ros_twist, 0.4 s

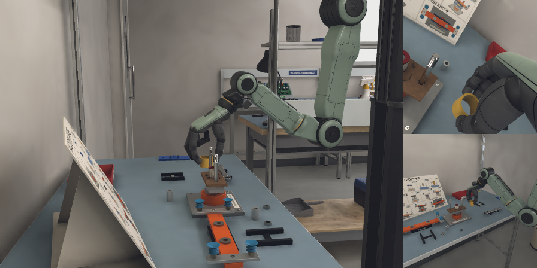R 518 170 108, -1 0 -100, 98 21 -1, 37, tips 19 27 149, 31 82 150, 8 84 149, -14 51 68. Base. Camera 425 1383 389, 9 -98 -17, -100 -9 -1

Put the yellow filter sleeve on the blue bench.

twist: {linear: {x: -0.001, y: -0.001, z: -0.156}, angular: {x: 0.02, y: 0.01, z: -0.01}}
gripper: {position: 0.022}
thumb: {thumb_x: 0.002, thumb_y: -0.007, thumb_z: 0.002}
index: {index_x: -0.001, index_y: 0.004, index_z: 0.002}
middle: {middle_x: 0.000, middle_y: 0.002, middle_z: 0.004}
ring: {ring_x: 0.000, ring_y: 0.000, ring_z: 0.000}
cmd_vel: {linear: {x: 0.000, y: 0.000}, angular: {z: 0.000}}
